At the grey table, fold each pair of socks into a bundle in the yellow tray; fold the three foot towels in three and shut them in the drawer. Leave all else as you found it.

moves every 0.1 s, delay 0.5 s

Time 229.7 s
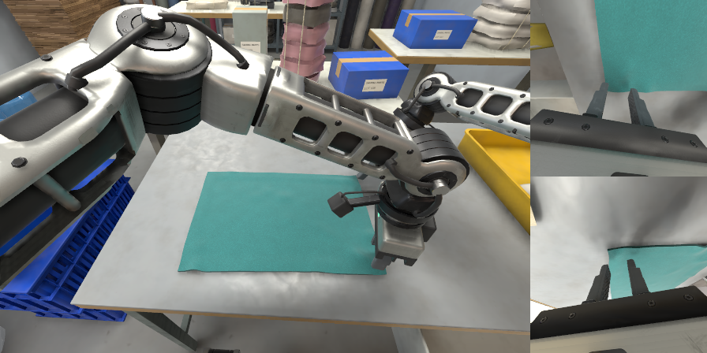C545 R554597350453587490523501403029e603537288 L550598297510599497534499594034e476521303 E503546

R500500499506484497500 L500499500502517500500
R500500499506484496500 L500500500502517500500
R499500499506484496500 L500500500501516501500
R499500499506485497500 L500500500501516501500
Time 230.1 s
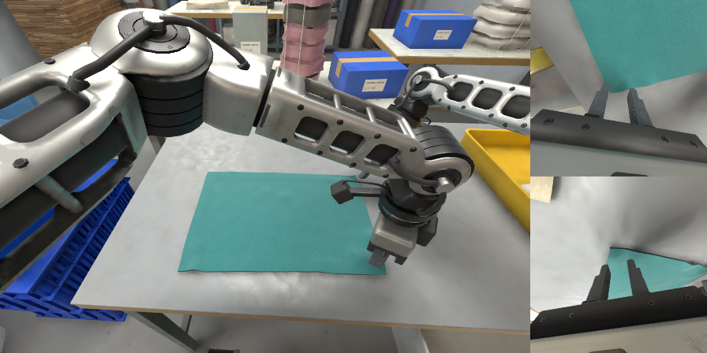C545 R555597350461591487545507411029e601536290 L550597297508600498556497583031e476521303 E503546

R500500498506485497500 L500500500502516500497
R500500498506484497500 L500500500502516500500
R499500499506484497497 L500499500501516500500
R499500499506485496500 L501499500501516500500
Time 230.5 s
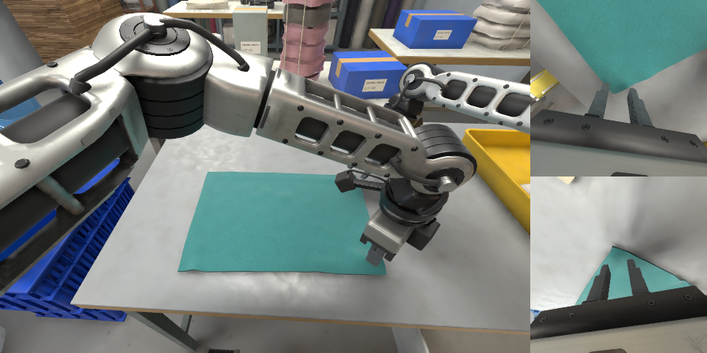C545 R555597349470595488568512428029e600535290 L550597297507600498577496563031e477523303 E503546

R499500499506485496500 L500499500502516500500
R499499500506484497500e501494499 L500500500502516501500
R499499500506484497500 L500500500502516501497
R499500499506484497500 L500500500501517500497
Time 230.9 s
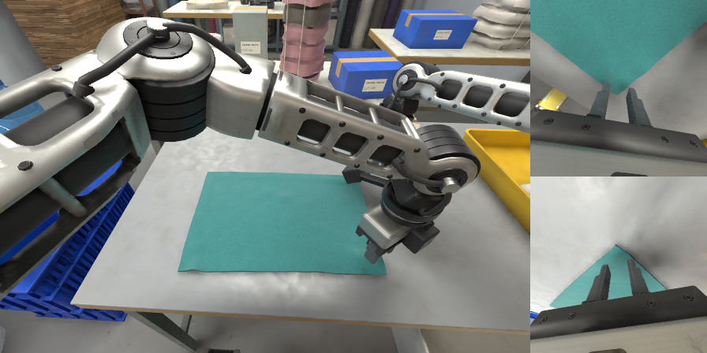C545 R554597349477597490584515448029e600534290 L550597297506600498590495542028e477523303 E503546

R500500499505485497500 L500499500501516500500
R499499500504488497500 L500499501501512500500
R499500500504492498500 L500500500501509500500
R500500500502496499500 L500500500501505500500
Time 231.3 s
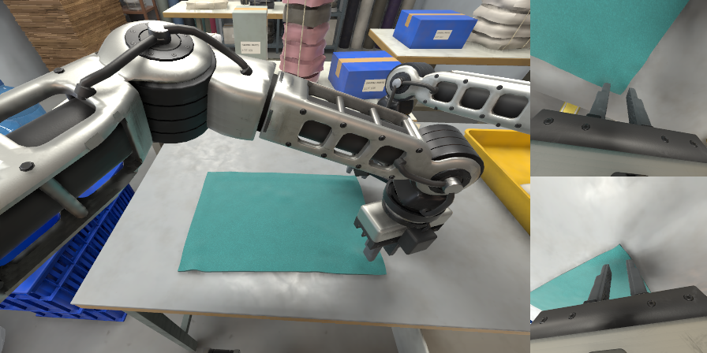C545 R554597348484599495595514471026e600532290 L550597297505600499598495519028e478524303 E503546

hold
R500500500500500500500
hold
L500501500
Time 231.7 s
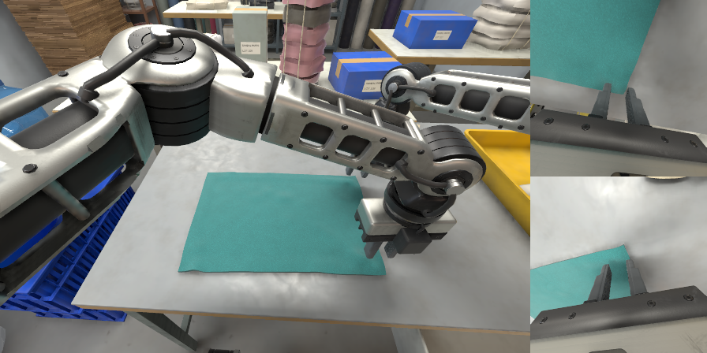C545 R553597348489599500599511492026e601532290 L550597298505600500600495497025e477524303 E503546

R500504500500500498500 L500505500500500501500
R500509501500500497500 L501510500
R500512501500499497500 L501512499499500501500
R500512501500499497500 L501511500499500502500
R500511501500500496500 L500511500
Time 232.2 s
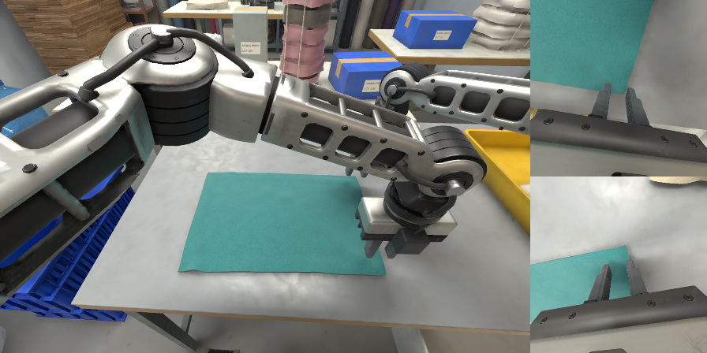C545 R554597348490599501599510494026e601532290 L550597298505600500600495494025e477524303 E503546

R501510501500500496500 L500511499500500501500
R500506500 L500507500
hold
hold
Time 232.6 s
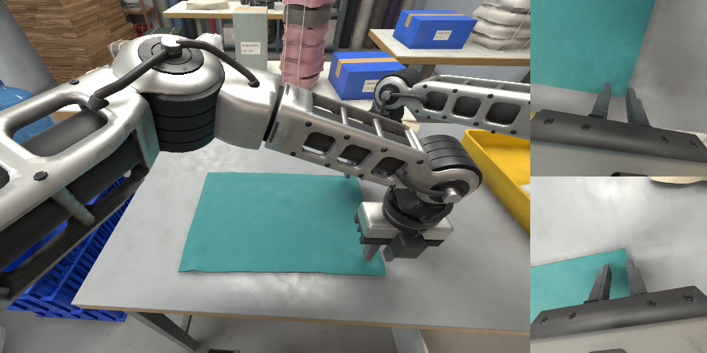C545 R554601348494600501600506495026e599533291 L550601297504600499600496494025e479527302 E503546

R500500500 L500500500
R500501500
R500503500 L500501500
R500504500 L500502500
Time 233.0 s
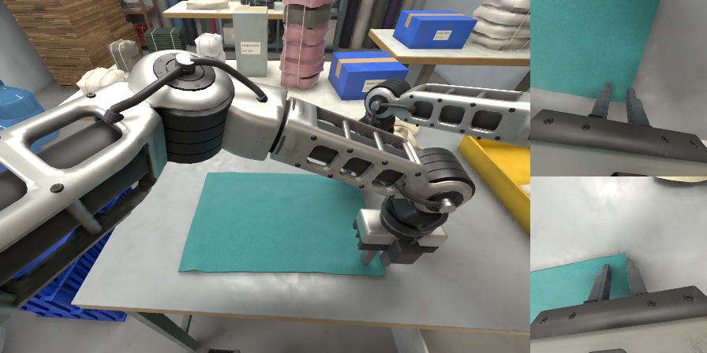C545 R554604349498600501600502495026e598534292 L550605297502600499600498494025e480529302 E503546

R500503500
R500504500 L500501500
R500504500499500500490 L500501500500500500490
R499504500499500500490 L499502500500500500490
R497504500500500500490 L497502500500500500490
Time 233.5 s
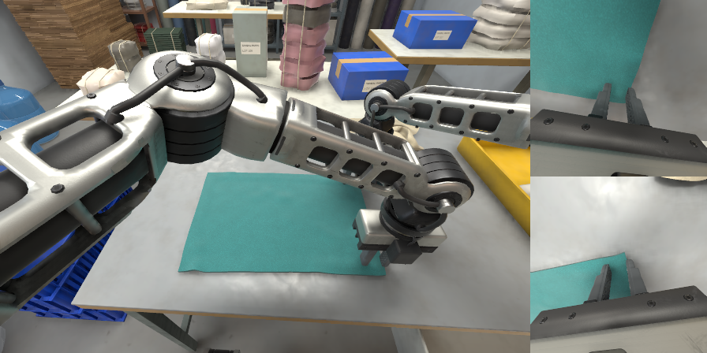C545 R554605349498600501600502495026e598535292 L550605297502600499600498494025e480529302 E503546

R496504500 L496501500500500500496
R496504500500500500495 L496501501500500501492
R496503499 L496502501
R496504499499500500495 L496502501500500500495
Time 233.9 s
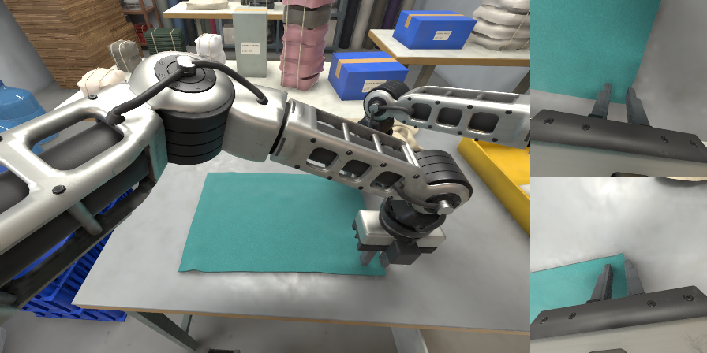C545 R554605349498600500600502495017e597535292 L550605297502600500600498494015e480529302 E503546

hold
R498504500 L498502500
hold
R499503499500500500500 L499503501
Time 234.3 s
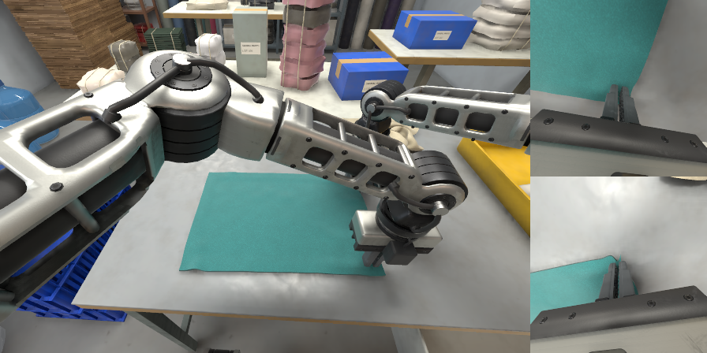C545 R552605349498600501600502495004e596535293 L549605297502600500600498494005e479529303 E503546

hold
hold
R500504500
hold
hold
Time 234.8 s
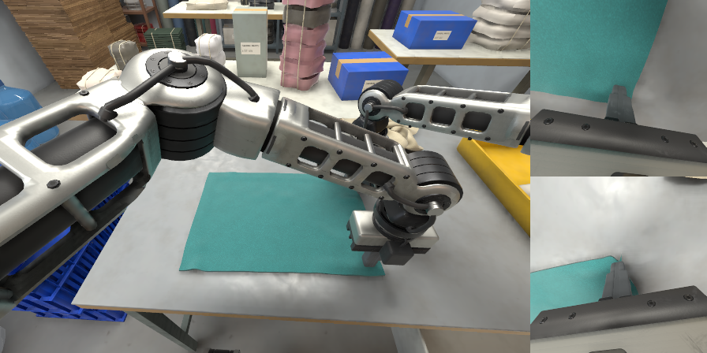C545 R551605349498600500600502495000e596535293 L548606297502600500600498494000e478529303 E503546

R500500499499500500511 L500499501500499501511
R501497499499500500538 L500495501500499501538
R502495499 L502493501
R503493500 L502492500
hold
L501499500
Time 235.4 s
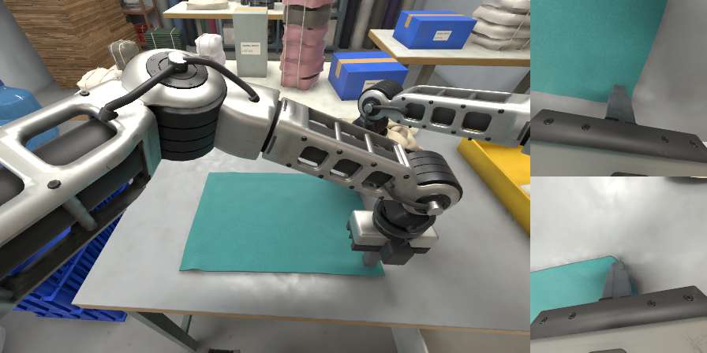C545 R551605349498600500600502495000e596535293 L548605297502600500600498494000e478529303 E503546

hold
hold
R500503504 L500503495500500499500
R501506508 L500506491500500498500
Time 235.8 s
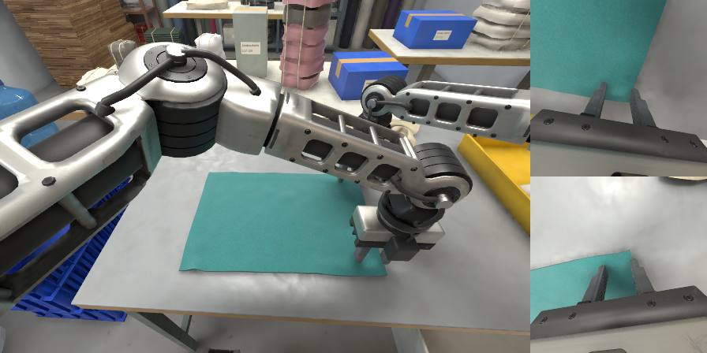C545 R552603349498600500600502495038e597534293 L549603298501600500600499495038e479527303 E503546

R501504506501500501500 L500505493
R501501502
R501500500500500500500
hold
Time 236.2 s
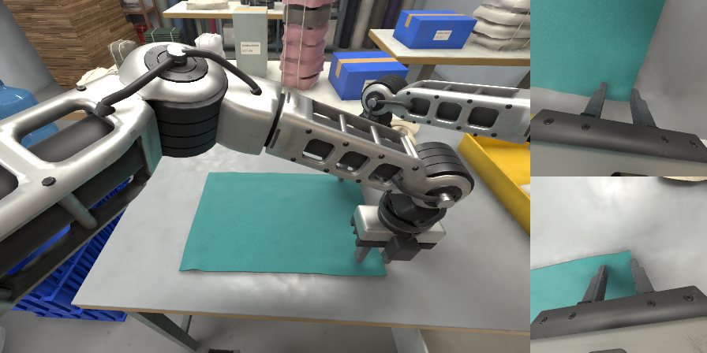C545 R552603349498600500600502495038e596534293 L549603297502600500600498495038e479527303 E503546

hold
hold
R500502500 L500502500
R500503500
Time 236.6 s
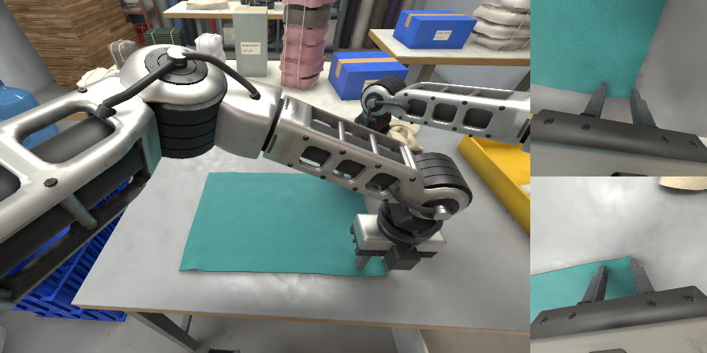C545 R553604351497600500600503495038e595535293 L549604295503600500600497495038e479528303 E503546

R500504500 L500502500
R500504500
R500505500 L500502500
R500505500500500500490 L500502500500500500490
R498504500500500500490 L499502501500500500490
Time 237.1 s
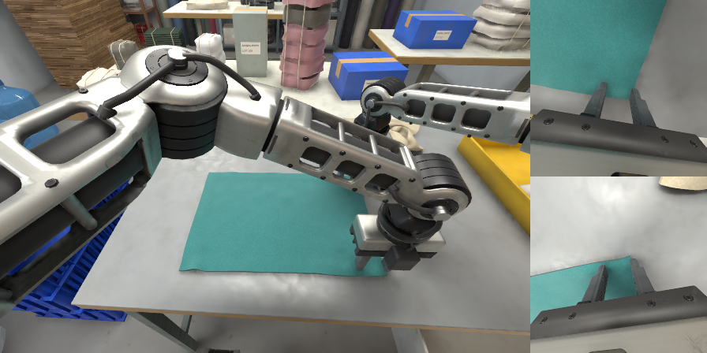C545 R553605351498600500600502495038e595535294 L549605295503600500600497495038e479528303 E503546

R497504500500500500490 L497502501500500500496
R496505500 L496502501
R496504499500500500493 L496502501500500500492
R496504499 L496503501
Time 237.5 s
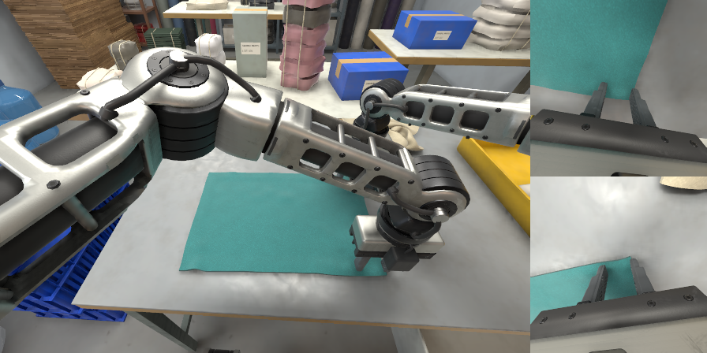C545 R553605351498600500600502495038e595535294 L549605295503600500600497495033e479528303 E503546

R496505500499500500493 L496503501500500500493
R495504500 L495503501
R495504500500500500496 L496503501500500500496
R496504500 L496503500
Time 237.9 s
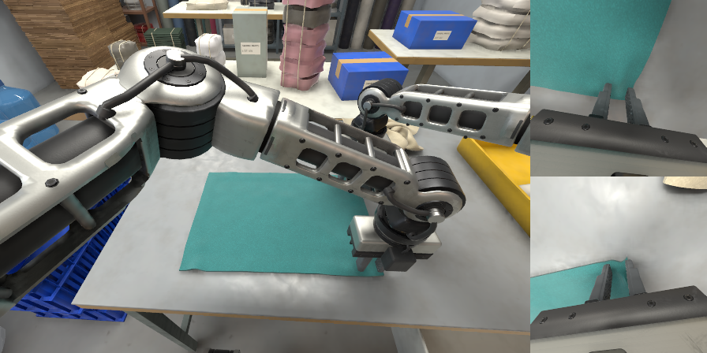C545 R551605351498600501600502494017e595535294 L548605295503600500600497495017e478528303 E503546

R496504500 L496503500
L496504500
R498504500
hold
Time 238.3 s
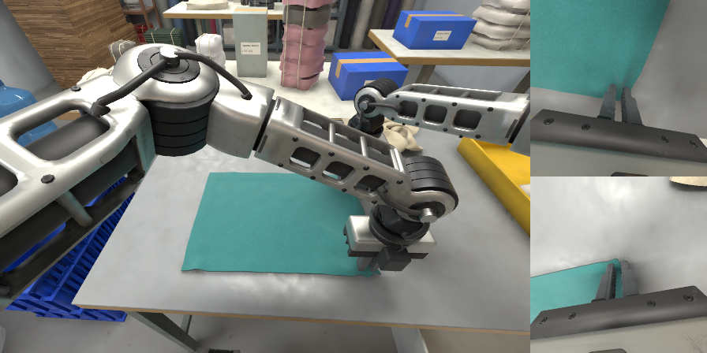C545 R550605351498600500600502494006e593535295 L546606295504600500600496495005e476528304 E503546

hold
hold
hold
hold
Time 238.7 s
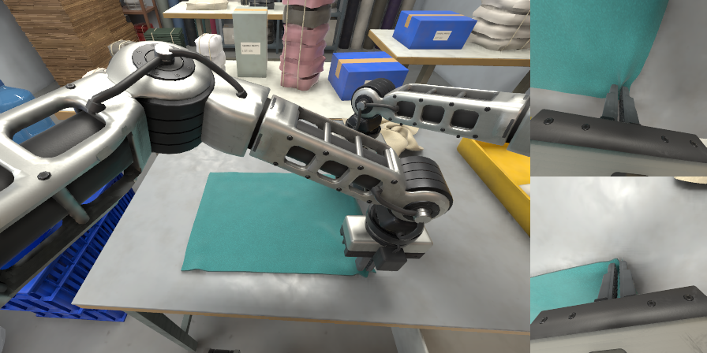C545 R549605351498600501600502494006e593535295 L545606296504600501600496495005e475527305 E503546

hold
L498503500
hold
L499504500
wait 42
R499502500 L498501499499500500500
R498498500499500499500 L498497499499500499500
R497493500499500498500 L498493499499500497500
R497489501500499497495 L497489499500500496500
R496487501500499497500 L497487500500501497495
R496487501500500497500 L497487500499501497500
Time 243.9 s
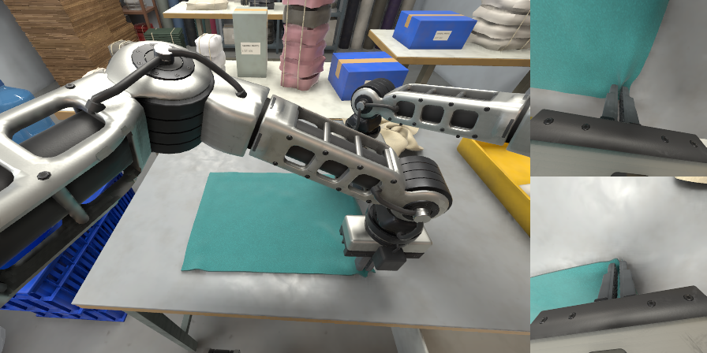C545 R548605351498600501600502494006e593535295 L545605295504600500600496495005e475527305 E503546

R495489501500500497500 L495488499499500496500
R494489501500500497500 L494489499499500496500
R493489501 L493489500500500496500
R493490501500500498500 L493490500500500497500
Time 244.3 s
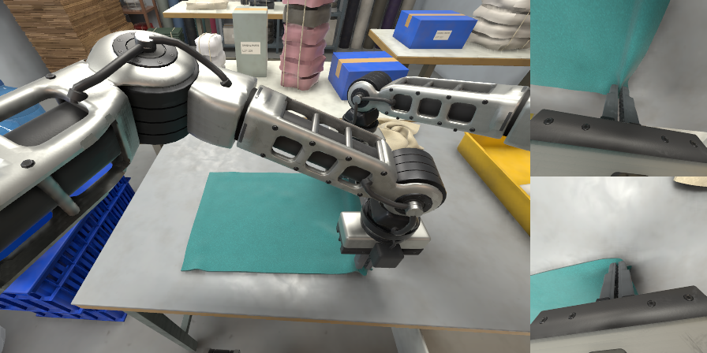C545 R547602351501600500600499495003e591534296 L544602295508600500600492494005e472526306 E503546

R493493500500500498500 L494493500499500497500
R495495500500500498500 L496495500
L498497500500500499500
L499499500
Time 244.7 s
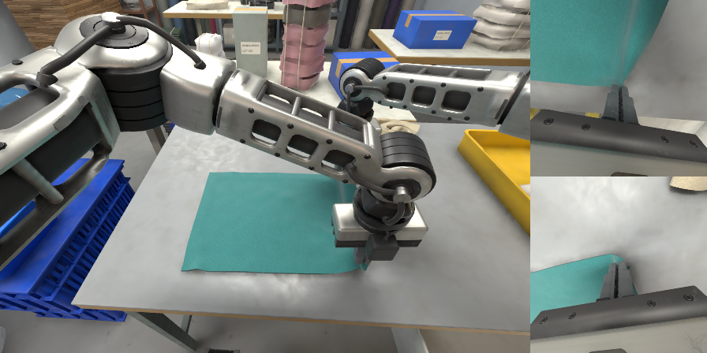C545 R545597351506600499600494495003e589531297 L542596295514599499599486494003e467523307 E503546

hold
R500500501
hold
R499499500 L499500500
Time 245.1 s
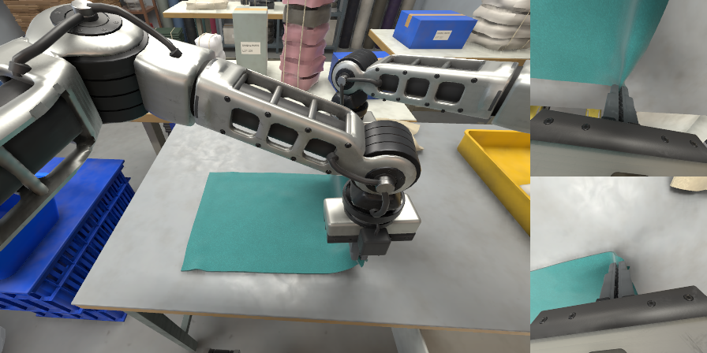C545 R542594351508600499600492495003e586529299 L539593295517599499598483494003e461521309 E503546

R495496500500500499500 L496496500500500498500
R490491501501500498500 L491491500500500496500
R485487501501500496500 L486487500499500494500
R482485501500500495500 L482486500499500493500
R479487502500501495500 L479488501499500493500
R477491502500500495500 L477491501499500494500
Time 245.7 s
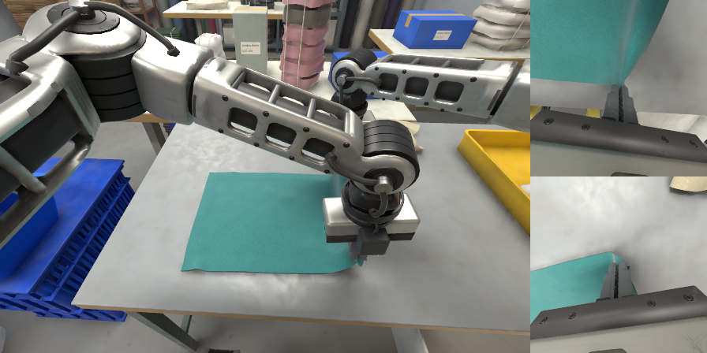C545 R542593351508600499600492495003e586529299 L539593295517599499598483494003e461521309 E503546

R476495501500500495500 L476495501499500494500
R476498501500500495500 L476498501500500493500
R476500502500500495500 L475501501500500493500
R476502501500500495500 L475503500499500493500
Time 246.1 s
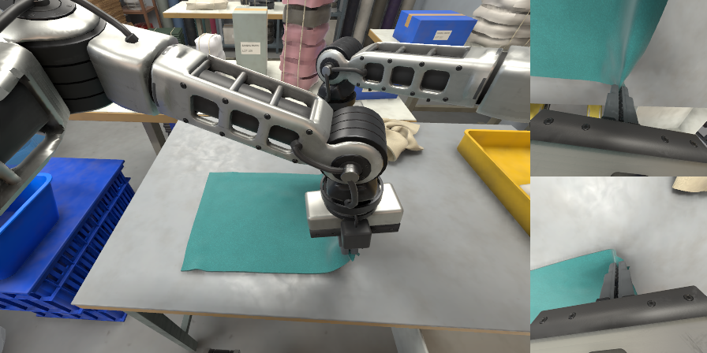C545 R536588351513599499599487495003e580526301 L533588296525597499597475494003e450519310 E503546

R477506501500500495500 L477507500499500493500
R478510501500500495500 L478510501499500493500
R480514501500500494500 L480513501499500492500
R482516501501500494500 L483516500500500492500
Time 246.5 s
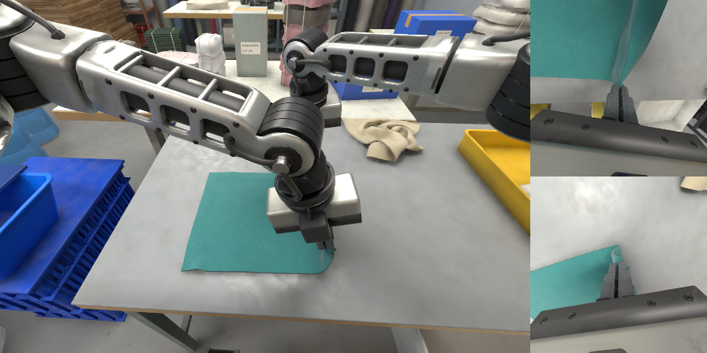C545 R526586352520598499598480494003e568525304 L523586296535594498594465495003e434519310 E503546

R487519501501500494500 L487520500500500492500
R491521501500500495500 L491521500499500492500e480517489
R494519501500499496500 L494519500499500493500
R497513501500499497500 L496513500500500495500
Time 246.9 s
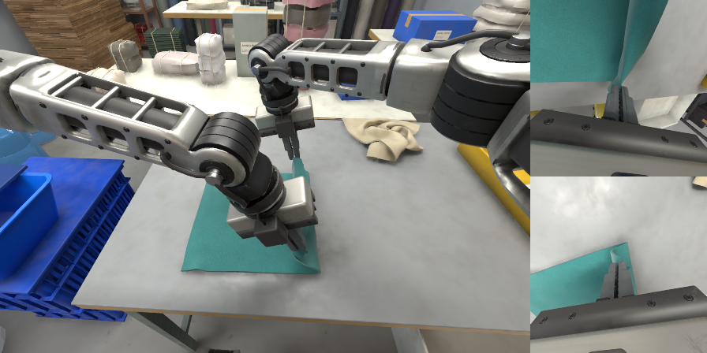C545 R516588352528596498596472494003e553527305 L512588297545589497589455495003e418524306 E503546

R499506501500500498500 L498507500
hold
hold
R500500500
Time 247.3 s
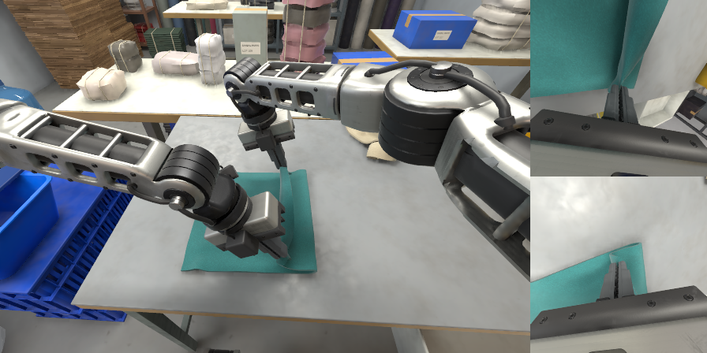C545 R509596352536593498593463494002e539533303 L506597297556583497582443496003e405533300 E503546

R499500500501500500510 L500500499500500500510
R496502500501500503507 L497501499500500503507
R493505501500500506503 L492502500500500506500
R489506501500500509500 L488503501500500510503
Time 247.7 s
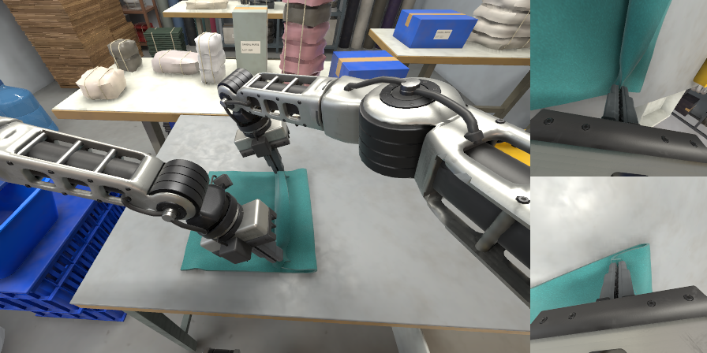C545 R509599353539592498592461495002e536535303 L505599297559581497581441496003e404534299 E503546

R485505500501500511506 L485504501500500513505
R483503500501500511500 L485503501501500514500
R483502501500500511500 L485502501501500513500
R483501501500500511500 L484501501501500513500
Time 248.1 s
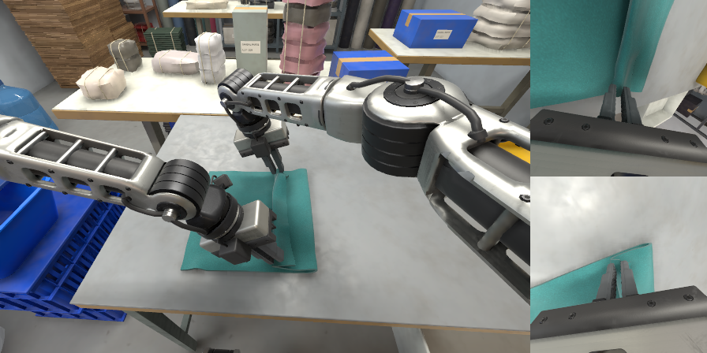C545 R507600353535594498594465494009e537535303 L504600297555583497583445495010e404533300 E503546

R485501501501500510503 L484500501501500513503
R489498500501500509500 L485497501500500512500
R492495499500500508500 L487494501500500510503
R494491499500500506500 L489491500500500507500e503486500
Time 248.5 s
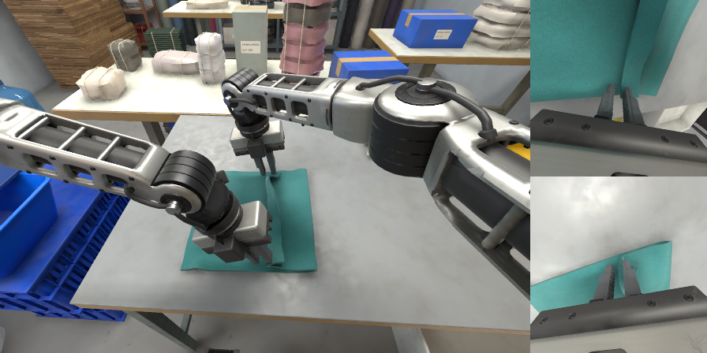C545 R500601353519598499598481494015e540535304 L497601297538593498592462495015e408529301 E503546

R496488498501500505505 L491489500500500506500
R496486497501500505500 L492488501500500505500
R497487498500500505500 L494489501500501505503
R497490499 L494491500500500504500
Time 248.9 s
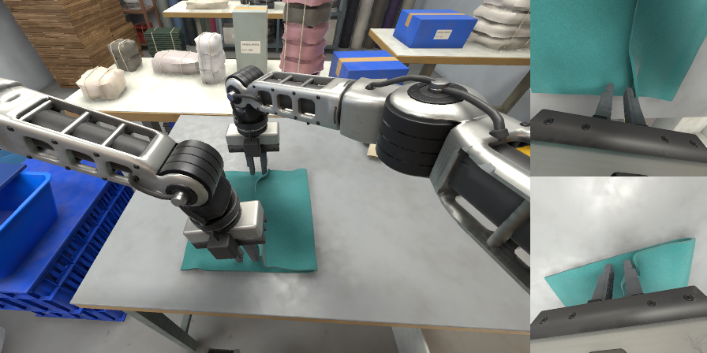C545 R495601353506600500600494494018e543536304 L491600297523597498597477495021e410525303 E503546

R499494499500500502500 L496493500501500503500
R499497499
R500499500500500501500 L499499500500500501500
hold
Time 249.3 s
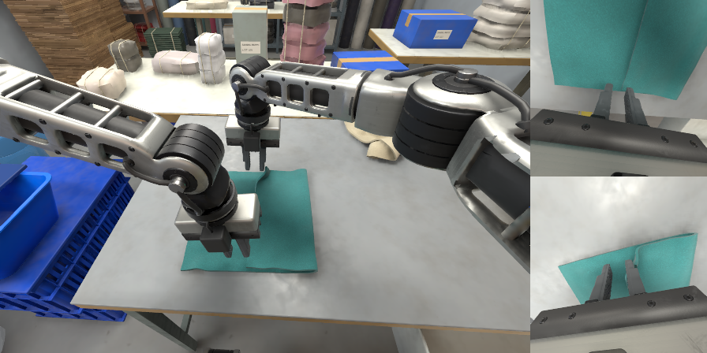C545 R493595352497600501600503494023e549533305 L487595298513599498599487494024e411518302 E503546

hold
R507500495500500499503 L490499504500499501503
R514499490500500499506 L478499507500498502505
R520497488499500499500 L467498509500498502500
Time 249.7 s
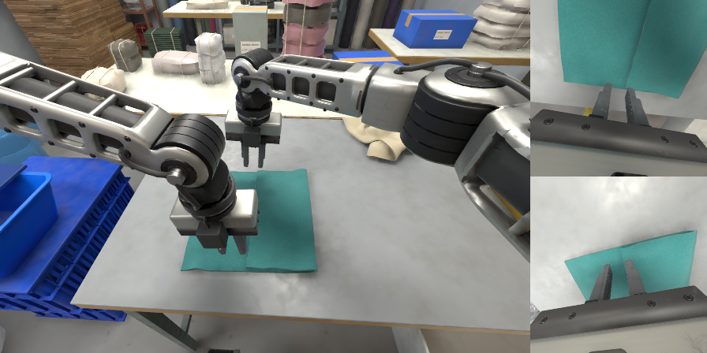C545 R492593352495600501600505494023e550532305 L486593298510599499599490494024e411517302 E503546

R524496486499500499503 L460497510500498502503
R525496485499500498500 L457497510500497503500e467498474
R525497483499500498505 L458497512500497504505
R524498479499499498500 L459498515500496504500
